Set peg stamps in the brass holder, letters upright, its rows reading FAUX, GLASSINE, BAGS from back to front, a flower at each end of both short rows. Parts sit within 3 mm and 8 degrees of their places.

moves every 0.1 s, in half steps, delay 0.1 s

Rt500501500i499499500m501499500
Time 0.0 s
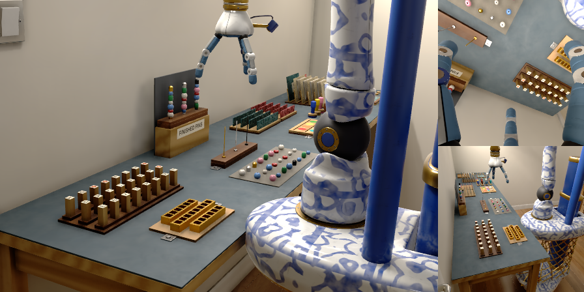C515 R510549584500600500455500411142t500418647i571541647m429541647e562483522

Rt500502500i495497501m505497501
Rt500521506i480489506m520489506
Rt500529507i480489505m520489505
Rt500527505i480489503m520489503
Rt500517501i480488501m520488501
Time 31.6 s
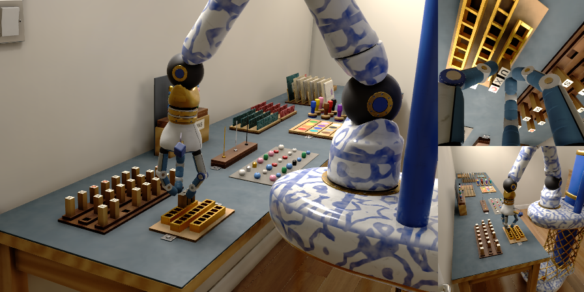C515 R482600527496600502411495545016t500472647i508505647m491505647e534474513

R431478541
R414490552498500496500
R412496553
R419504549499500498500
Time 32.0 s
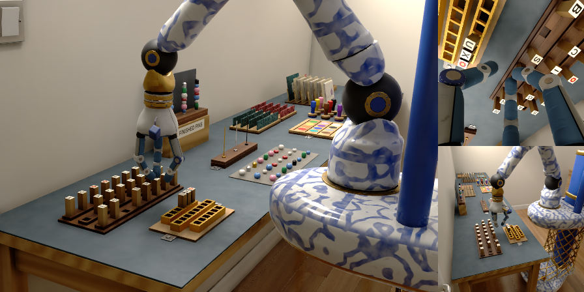C515 R465597537498600501411498545016t500472647i508505647m491505647e524480518

R431508541499500498500
R448510530499500498500
R467512519
R485508510
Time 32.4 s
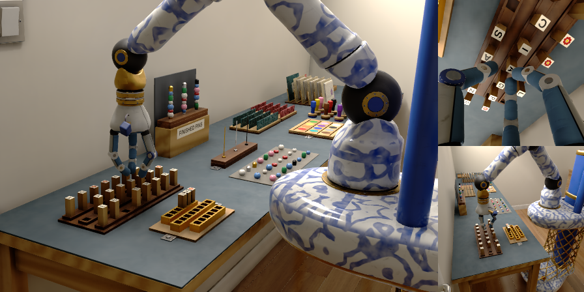C515 R453599544501600500411500545016t500472647i508505647m491505647e515489522

hold
hold
hold
R497512499
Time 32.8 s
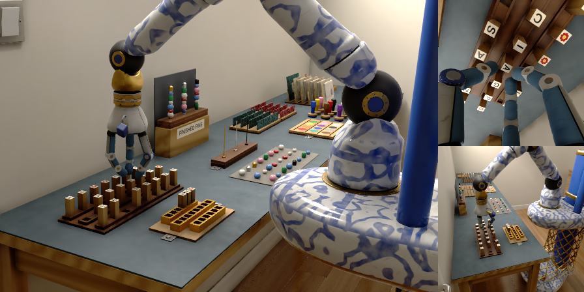C515 R453599544500600500411500545016t500472647i508505647m491505647e515489522

R494522501
R495524503
R498518501
R502510499
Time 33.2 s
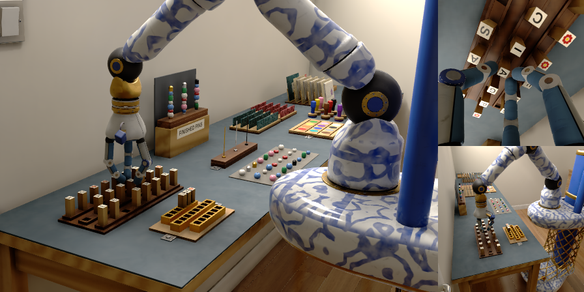C515 R452604545500600500411500545016t500472647i508505647m491505647e513492522

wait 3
Rt500502500i498498499m502499499
hold
Rm502499499
Rt500502500i498499499m502499499
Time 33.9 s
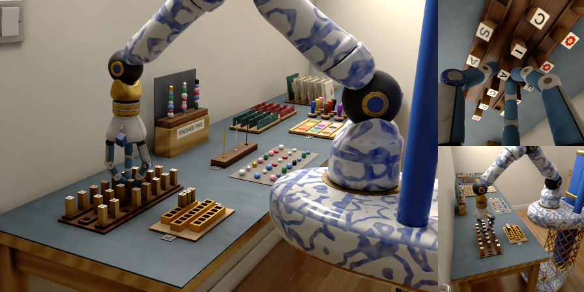C515 R452604545500600500411500545013t500473647i507504646m492504646e513492522

Rm502499499
Rt500502500i498499499m502499499
Rt500502500
Rt500503500i498499499m502499499
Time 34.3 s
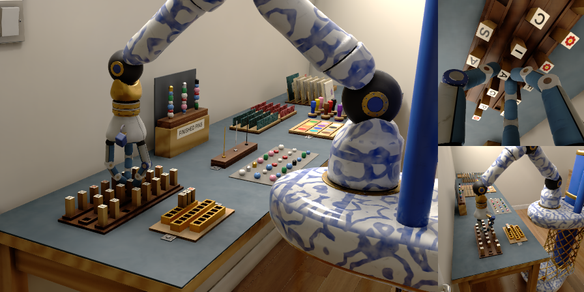C515 R452604545500600500411500545011t500475647i507504646m493504646e513492522

Rt500503499
Rt500503499
hold
hold
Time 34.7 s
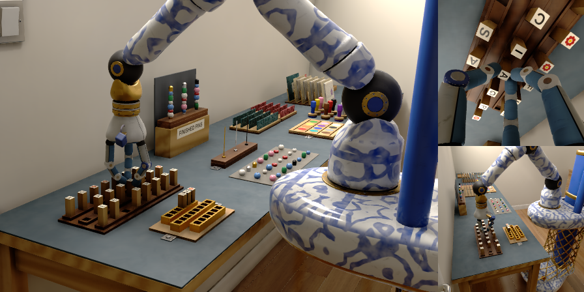C515 R452604545500600500411500545010t500476647i507504646m493504646e513492522

R500480500i498499499
R502456499
R510432493
R518422482
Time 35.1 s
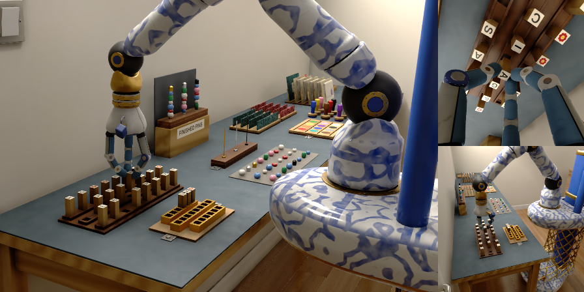C515 R453593543499600501411499545010t500476647i507504646m493504646e517487521

R541442462
R564472444500498500500e556452463
R573490435e557458463
R575498431502500499500e557462472
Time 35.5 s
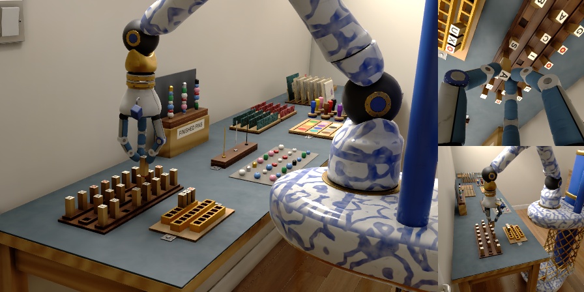C515 R465587533499600501410498544010t500476647i507504646m493504646e529477515

R575502431e557468476
R572508438500500500500e548474480
R550532466
R524552495
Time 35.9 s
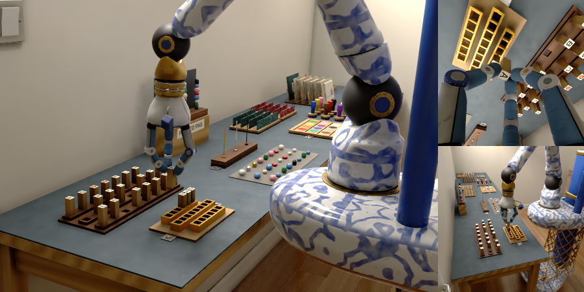C515 R479591520498600502410497544010t500476647i507504646m493504646e538471510

R508550507
R503536510
R501518506
hold
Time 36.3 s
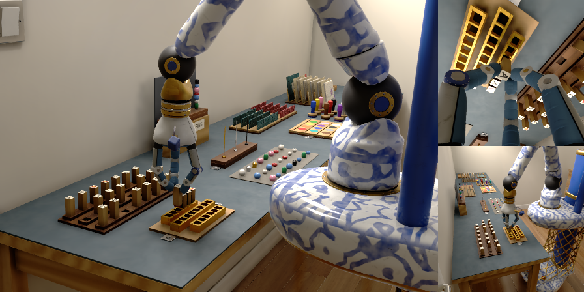C515 R480599522499600501410498544010t500476647i507504646m493504646e533474511

hold
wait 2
R501502502499502498500
R502506504
R501506502
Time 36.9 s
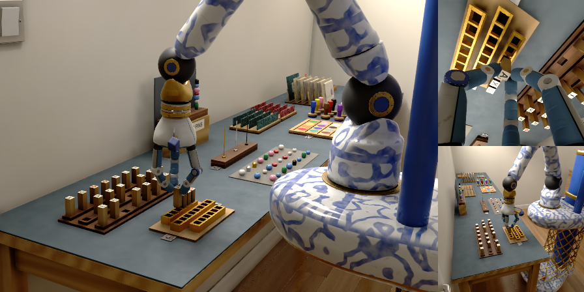C515 R481599522499600501411499545010t500476647i507504646m493504646e533475511

R500504500
R500504500
R498504501
R500504500
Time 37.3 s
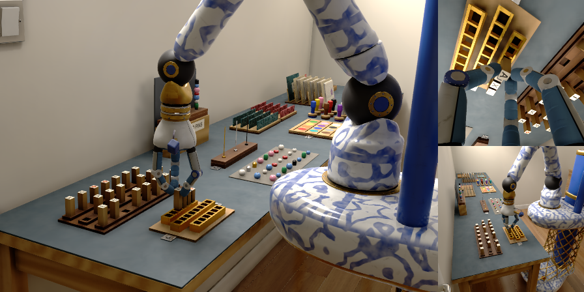C515 R481600522499600501411499545010t500476647i507504646m493504646e532475511

R500506500
R501510502
R501512502
R502512499501500502500
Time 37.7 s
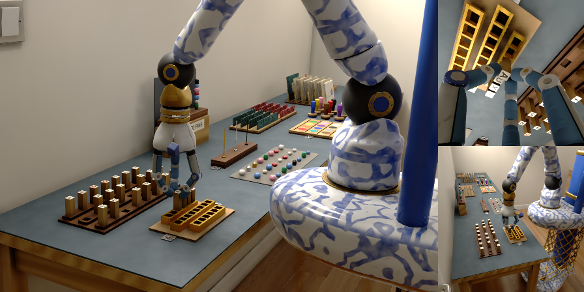C515 R481602522499600501411499545010t500476647i507504646m493504646e530476512

R502510499502500504500
hold
hold
R500500500
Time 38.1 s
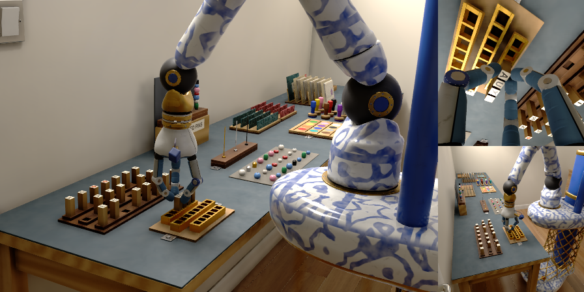C515 R481604522498600502411497545010t500476647i507504646m493504646e530476511

hold
Rt500499500i502501501m499501501
hold
Rt500499500
Rt500499500m499500500
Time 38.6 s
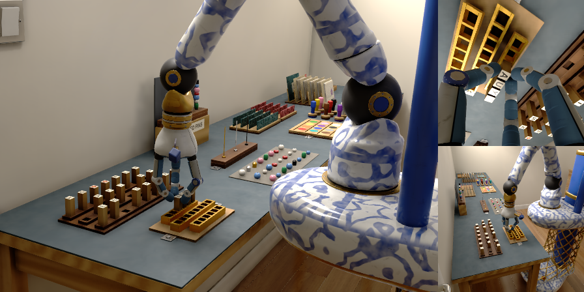C515 R481604522498600502411497545013t500475647i508505647m492505647e530476511

hold
Rt500499500
Rt500499500
Rt500499500
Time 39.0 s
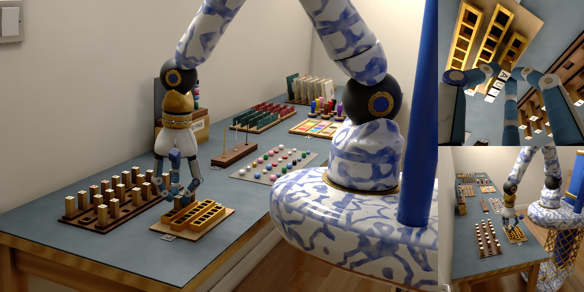C515 R481604522498600502411497545014t500474647i508505647m492505647e530476511

Rt500499500
Rt500498500
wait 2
Rt500499500
R500496500
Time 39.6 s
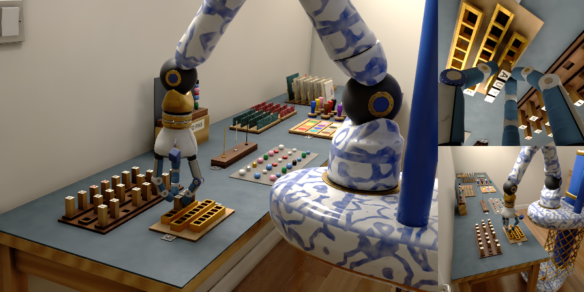C515 R481604522498600502411497545016t500472647i508505647m491505647e530476511

R498480501
R492464506
R466464526
R437476545499500498500
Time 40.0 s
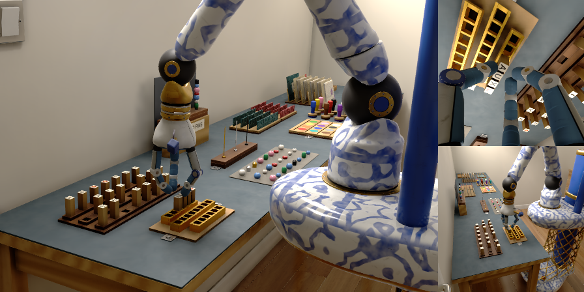C515 R477598525497600502411497545016t500471647i508505647m491505647e532475512

R420490555
R418498559
R418500559500500500500
R416500560
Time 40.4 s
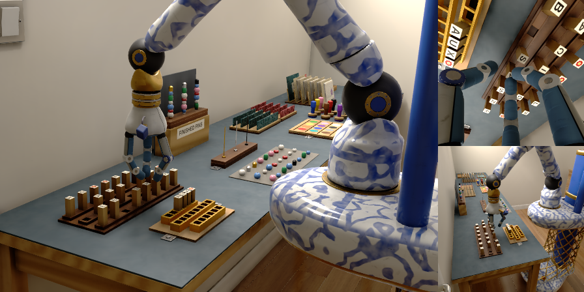C515 R460597537499600501411499545016t500471647i508505647m491505647e521483518

R423504556498500501500
R435508545498500501500
R453510532500500500500
R470512520
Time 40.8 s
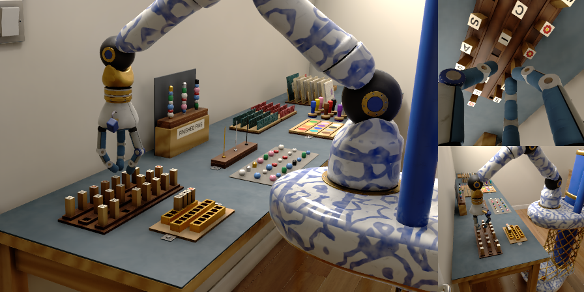C515 R445598548501600500411501545016t500471647i508505647m491505647e511494524

R485508510
hold
hold
hold
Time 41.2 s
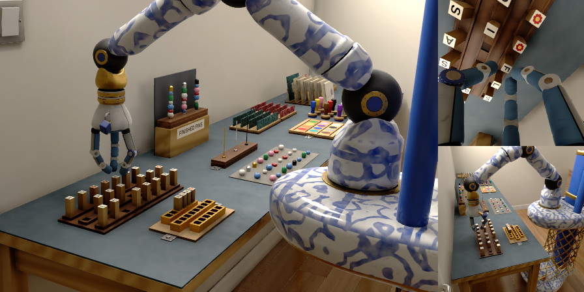C515 R443599549500600500411500545016t500471647i508505647m491505647e509496525

R498512501
R495522503
R495522503
R498518501
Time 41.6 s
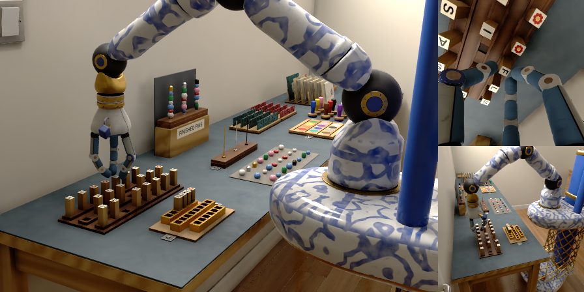C515 R443603549500600500411500545016t500471647i508505647m491505647e508498525

hold
R500502500
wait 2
Rt500502500i498499499m502499499
hold
Ri498499499m502499499
Rt500502500i498499499m502499499
Rt500502500i498499499m502499499
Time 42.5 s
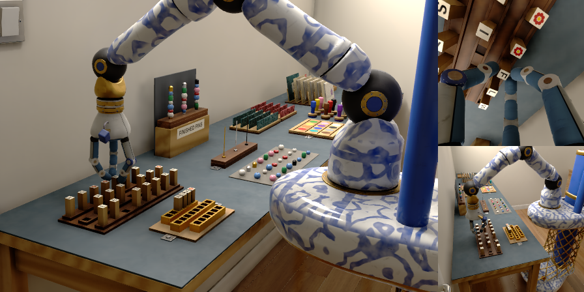C515 R443604549500600500411500545013t500473647i507504646m493504646e507498525

Rt500502500i498499499m502499499
Rt500502500i498499499
Rt500503500m502499499
Rt500503499
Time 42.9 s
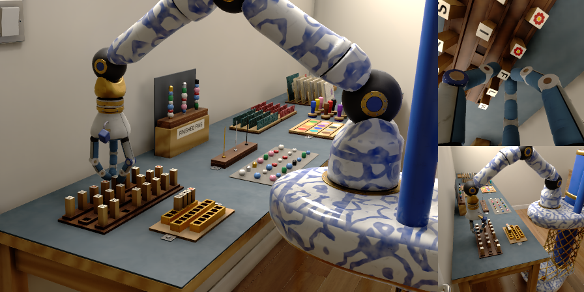C515 R443604549500600500411500545011t500475647i507504646m493504646e507498525

hold
hold
Rt500503499
R500490500i498499499
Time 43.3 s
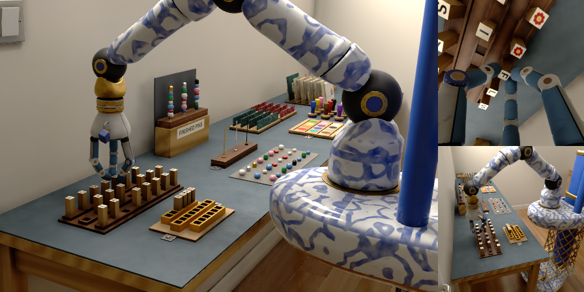C515 R443604549500600500411500545010t500476647i507504646m493504646e507498525

R500470500
R504444496
R513424489500498500500
R529430472
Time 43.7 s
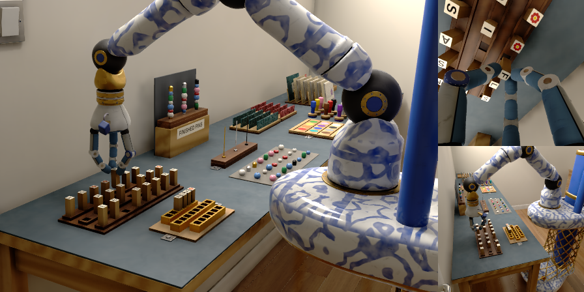C515 R443595549500600500411500545010t500476647i507504646m493504646e512492524

R553458449
R568482435
R574494430
R574500430500500500500
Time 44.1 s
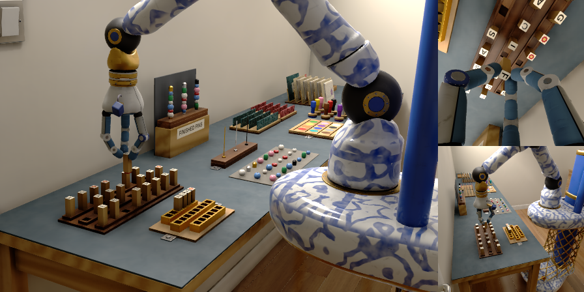C515 R455587537499600501410499544010t500477647i507504646m493504646e524480517

R574500430
R574502430
R573504430501502497500
R561518447
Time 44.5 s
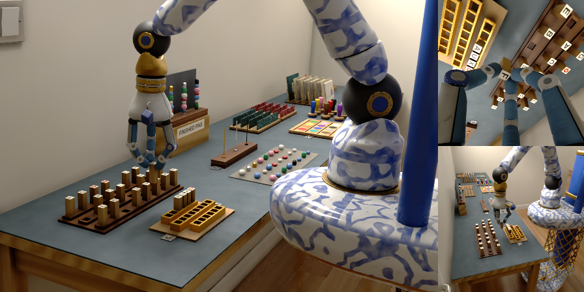C515 R471588521498600501410498544010t500477647i507504646m493504646e536473511

R537544480
R515554504
R505544511e473516495
R502526508
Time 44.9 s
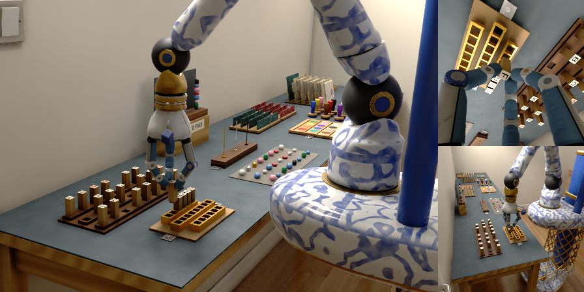C515 R478596517499600501411499545010t500477647i507504646m493504646e533474510

hold
R499502503
hold
hold
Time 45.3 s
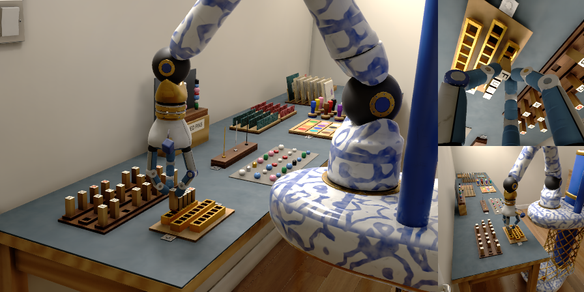C515 R478599518499600501411499545010t500477647i507504646m493504646e532475509

hold
R500502500501498502500
R503506501500498504500
hold
R500502500501500502500
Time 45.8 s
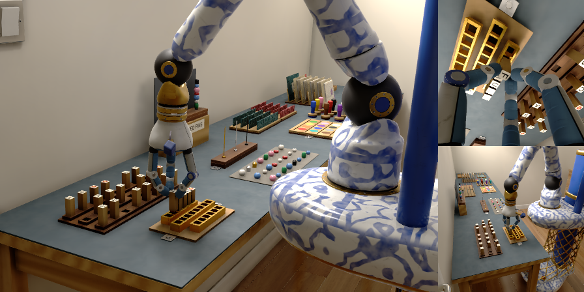C515 R479600518497600501410497544010t500477647i507504646m493504646e532475510

R498504501
R500506500
R500506500
R500506500
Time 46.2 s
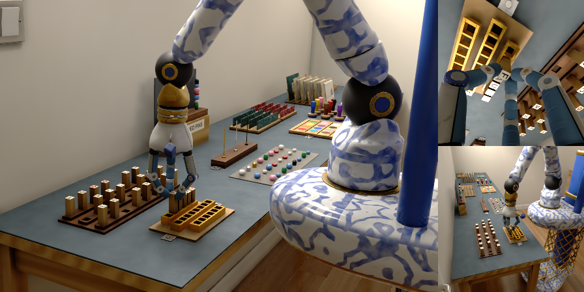C515 R479601518497600502410497544010t500477647i507504646m493504646e532475509

R500508500
R502510499501500502500
R502512499
R503512501501500502500
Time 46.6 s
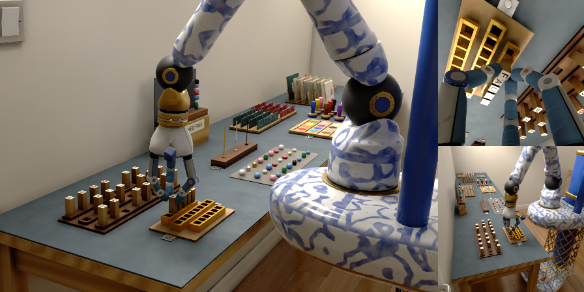C515 R479603518496600502410496544010t500477647i507504646m493504646e530476509

hold
hold
hold
Rt500499500i502501501m498501501
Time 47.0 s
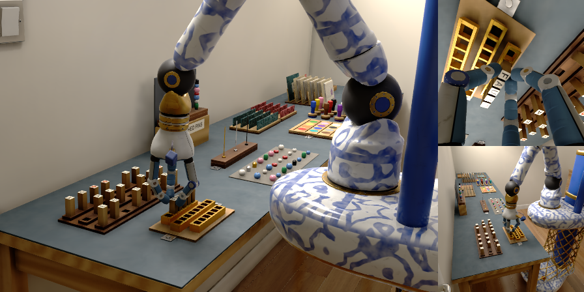C515 R479604518496600502410495544010t500477647i507504646m493504646e530476509

hold
Rt500499500
Rt500499500
hold
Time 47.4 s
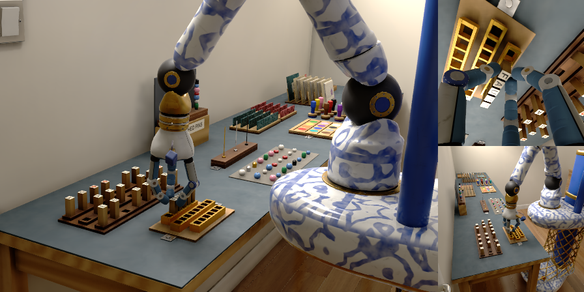C515 R479604518496600502410495544014t500475647i508505647m491505647e530476509

Rt500499500
Rt500499500
Rt500498500
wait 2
Rt500498500
hold
R500496500
R498480501
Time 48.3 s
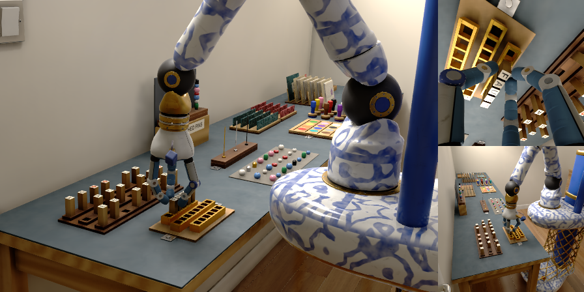C515 R479604518496600502410495544016t500471647i508505647m491505647e530476509

R490464503
R459466512
R424478522t500501500
R405490529499500498500
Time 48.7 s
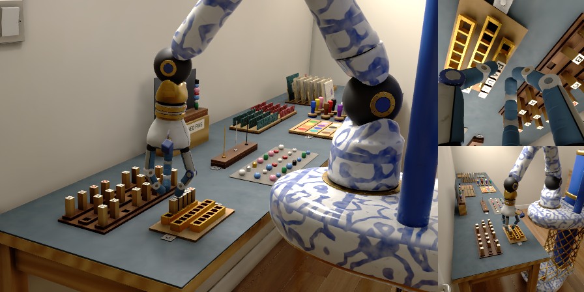C515 R473597520496600502410495544016t500471647i508505647m491505647e529477510

R403496530498500496500
R402498531
R403500530497500499500
R411504528
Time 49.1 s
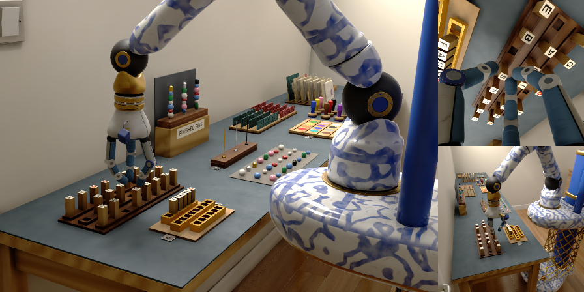C515 R451596527499600501410498544016t500472647i508505647m491505647e515488514

R425508524500502500500
R444512517500502500500
R465512511
R485506505
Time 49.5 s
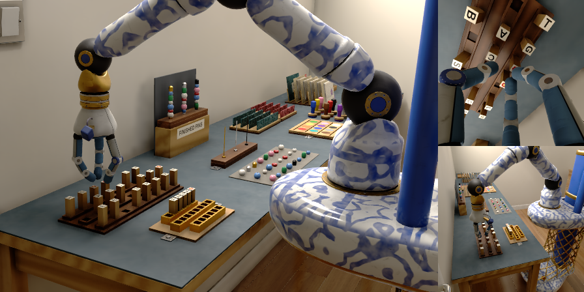C515 R436599532500600500411500545016t500472647i508505647m491505647e506499517

R496502500
R500500500500500500500
R500500500
hold
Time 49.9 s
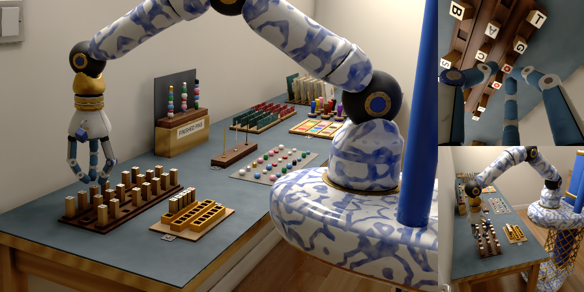C515 R435599532500600500411500545016t500472647i508505647m491505647e506499517

R500502500
R496510502
R492520502500498500500
R494522501
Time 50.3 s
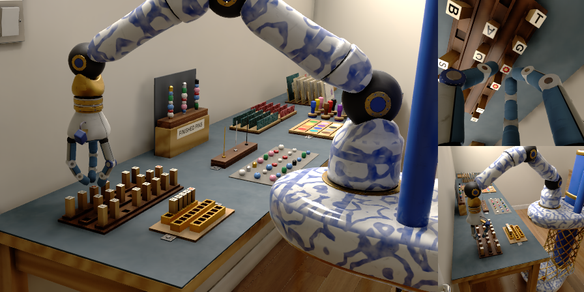C515 R434602532500600500410500544016t500472647i508505647m491505647e505501517

R498516501
R500508500
hold
R500500500
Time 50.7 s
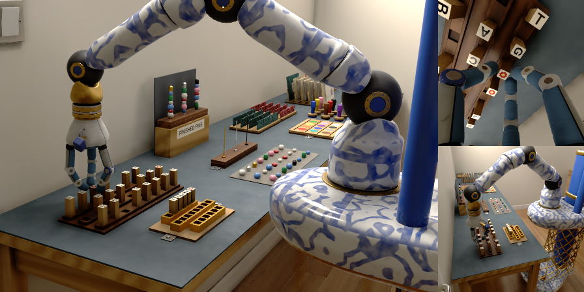C515 R434604532500600500410500544015t500473647i508505647m492505647e504503517

hold
Rt500502500i498499499m502499499
hold
Rm502499499
Rt500502500i498499499m502499499
Rt500502500m502499499
Rt500502500i498499499m502499499
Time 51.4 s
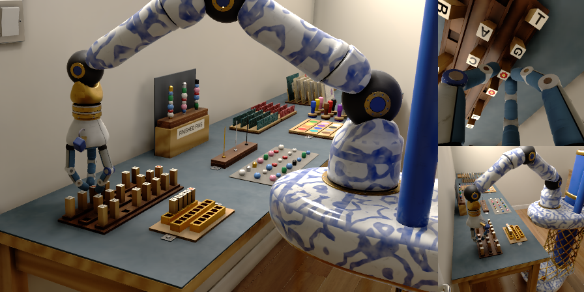C515 R434604532500600500410500544011t500475647i507504646m493504646e504503517

Rt500502500
Rt500503499m502499499
hold
hold
R502476499t500503499
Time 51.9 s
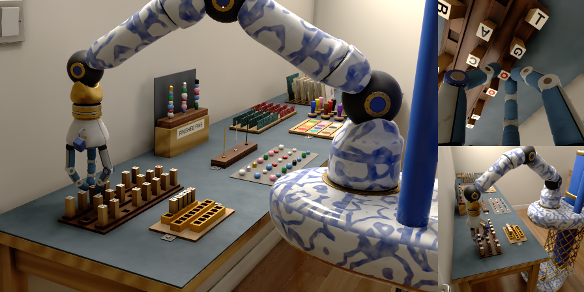C515 R434604532500600500410500544011t500476647i507504646m493504646e504503517

R504448498
R518426491
R539420480i498498499
R568448466500500500500
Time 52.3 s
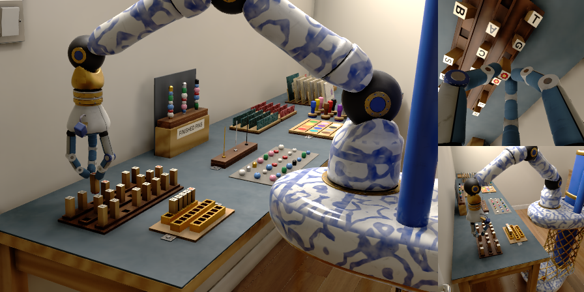C515 R436592531500600500410500544010t500477647i507504646m493504646e511493516

R591480455
R601496448500500500500
R603500447
R604500448502500499500
